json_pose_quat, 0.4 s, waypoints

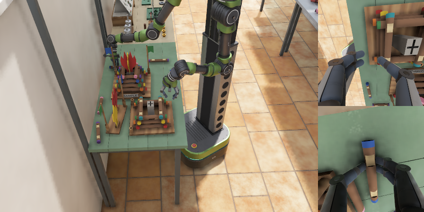R 487 -532 838, -6 -9 -99, -56 -82 11, 18, tips 0 -19 144, 12 17 146, -12 17 146. L 416 172 1013, 0 0 -100, 78 -63 0, 30, tips 0 24 145, 12 -23 147, -12 -23 147. Base. Camera 1107 1252 2203, -35 -62 -71, -85 52 -4
{"right": {"position": [0.487, -0.532, 0.838], "rotation": [0.052, 0.954, -0.296, -0.017], "gripper": 0.018, "thumb": [0.000, -0.019, 0.144], "index": [0.012, 0.017, 0.146], "middle": [-0.012, 0.017, 0.146]}, "left": {"position": [0.416, 0.172, 1.013], "rotation": [0.000, -0.902, -0.432, 0.000], "gripper": 0.030, "thumb": [0.000, 0.024, 0.145], "index": [0.012, -0.023, 0.147], "middle": [-0.012, -0.023, 0.147]}, "base": [0.000, 0.000, 0.000]}

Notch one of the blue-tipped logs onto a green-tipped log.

{"right": {"position": [0.487, -0.532, 0.846], "rotation": [0.053, 0.953, -0.296, -0.018], "gripper": 0.003, "thumb": [0.000, 0.003, 0.134], "index": [0.012, 0.001, 0.140], "middle": [-0.012, -0.001, 0.139]}, "left": {"rotation": [-0.001, -0.902, -0.432, 0.000], "index": [0.012, -0.022, 0.146]}, "base": [0.000, 0.000, 0.001]}
